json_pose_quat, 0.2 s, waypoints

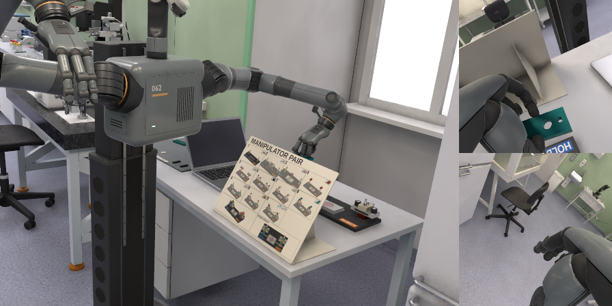R 337 -448 531, 0 0 -100, 98 -19 0, 96, tips 17 -13 122, 29 106 123, 6 107 125, -18 107 121. L 281 534 180, -20 5 -98, 9 100 3, 15, tips 17 -24 108, 26 -65 110, 6 -45 64, -14 -43 56. Base. Camera 1140 -928 715, -61 73 -31, 75 66 7
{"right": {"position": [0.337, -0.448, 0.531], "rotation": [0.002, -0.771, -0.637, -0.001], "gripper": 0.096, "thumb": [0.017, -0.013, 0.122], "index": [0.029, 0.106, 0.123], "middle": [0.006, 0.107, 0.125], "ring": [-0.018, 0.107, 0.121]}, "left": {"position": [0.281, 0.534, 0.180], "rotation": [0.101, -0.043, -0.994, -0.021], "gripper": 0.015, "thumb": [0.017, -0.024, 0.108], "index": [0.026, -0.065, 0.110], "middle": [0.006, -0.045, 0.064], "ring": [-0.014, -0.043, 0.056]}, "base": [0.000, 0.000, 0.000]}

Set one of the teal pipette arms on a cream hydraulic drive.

{"right": {"index": [0.029, 0.106, 0.124]}, "left": {"position": [0.274, 0.537, 0.165], "rotation": [0.117, -0.206, -0.971, -0.043], "gripper": 0.000, "thumb": [0.018, -0.031, 0.105], "index": [0.025, -0.055, 0.105], "ring": [-0.013, -0.043, 0.056]}}
